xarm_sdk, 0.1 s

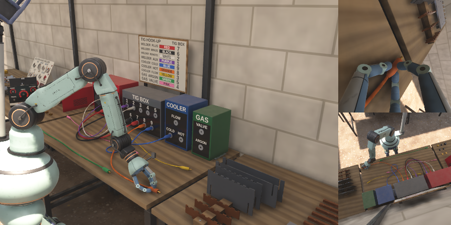R 273 -510 17, 9 -74 -67, -82 -43 37, 16, tips 0 -15 144, 13 7 143, -15 11 145. Base. Camera -529 -1393 782, 68 66 -33, 70 -71 1
arm.set_servo_cartesian([272.7, -510.4, 17.2, 150.7, -40.1, -42.2])
arm.set_gripper_position(96)
arm.move_thumb(0.0, -15.5, 144.0)
arm.move_index(12.6, 7.2, 143.4)
arm.move_middle(-14.6, 10.5, 144.5)
base.move(0.0, 0.0, 0.0)

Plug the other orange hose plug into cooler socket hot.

arm.set_servo_cartesian([270.4, -511.0, 13.4, 150.4, -39.7, -42.0])
arm.set_gripper_position(2)
arm.move_thumb(0.0, -3.2, 138.0)
arm.move_index(-2.2, -1.4, 134.3)
arm.move_middle(2.3, -1.5, 134.1)
base.move(0.1, 0.0, 0.0)
